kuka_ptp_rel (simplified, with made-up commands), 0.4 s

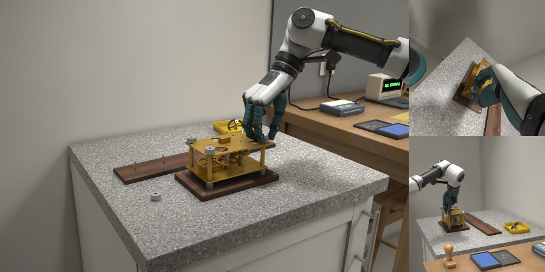R joints 15 50 93 81 -85 -54, 439 -408 974, 0 -1 -100, 50 86 -1, 17, tips 15 31 124, 24 63 125, 6 64 125, -10 42 56, -22 42 51. Torso joints 440. Base. Camera 200 306 1227, 45 -83 -32, -88 -48 0

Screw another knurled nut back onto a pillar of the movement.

PTP_REL {A1 11.16, A2 -7.50, A3 -11.23, A4 -5.23, A5 -19.07, A6 -22.30}
GRIP(13.4)
SET_thumb({thumb_x 0.0, thumb_y 3.1, thumb_z 0.3})
SET_index({index_x -0.7, index_y 3.1, index_z 0.8})
SET_middle({middle_x 0.0, middle_y -0.1, middle_z 0.1})
SET_ring({ring_x 0.1, ring_y -2.0, ring_z 10.2})
SET_little({little_x 0.4, little_y -2.1, little_z 7.2})
SET_base({forward -0.1, left 0.0, turn_left -0.05})
